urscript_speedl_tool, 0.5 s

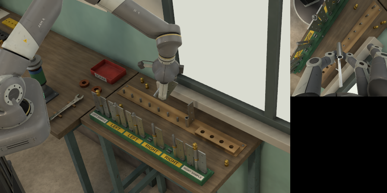R -96 1196 1384, -17 98 9, 16 -6 99, 0, tips 0 -12 176, 30 95 176, 0 10 177, -30 94 176. Camera 1365, -9 65 75, 99 14 0

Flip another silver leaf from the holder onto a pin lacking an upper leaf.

speedl(in_tool([0.011, -0.049, -0.055, -0.29, 0.93, 0.65]), a=5)
rq_move(254)
set_thumb([0.000, 0.000, 0.000])
set_index([0.000, 0.000, 0.000])
set_middle([0.000, 0.000, 0.000])
set_ring([0.000, 0.000, 0.000])
